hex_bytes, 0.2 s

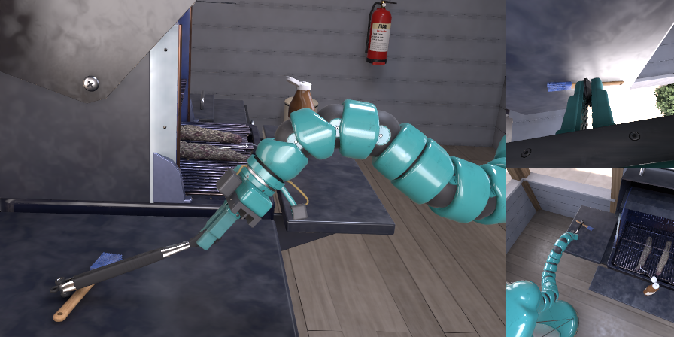R -51 451 924, -63 77 -13, 19 0 -98, 7. Camera 543, 2 33 94, 100 -6 0

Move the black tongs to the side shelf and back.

89585478C7FA8167EFF0D
